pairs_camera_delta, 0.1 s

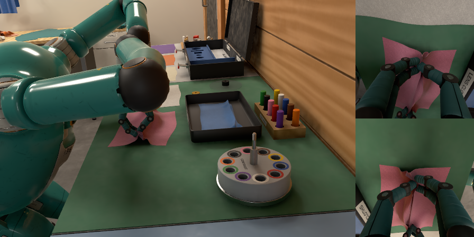R -115 34 930, 5 91 41, -100 5 0, 0, tips 0 -5 143, 12 7 145, -12 7 145. L -106 -36 1092, 7 91 40, 100 -7 -1, 0, tips 0 13 142, 12 2 141, -12 4 144. Base. Camera 433, -7 -91 -40

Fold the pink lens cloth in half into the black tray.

R: position x=-1 y=-15 z=-7 rotation rx=-0.4 ry=-0.2 rz=-0.7 thumb thumb_x=+0 thumb_y=+22 thumb_z=-14 index index_x=+0 index_y=-18 index_z=-9 middle middle_x=+0 middle_y=-18 middle_z=-10 | L: position x=+0 y=-16 z=-7 rotation rx=+0.0 ry=-0.5 rz=-0.2 thumb thumb_x=+0 thumb_y=-21 thumb_z=-11 index index_x=+0 index_y=+9 index_z=-5 middle middle_x=+0 middle_y=+18 middle_z=-11 | base forward=+0 left=+0 turn_left=+0.0
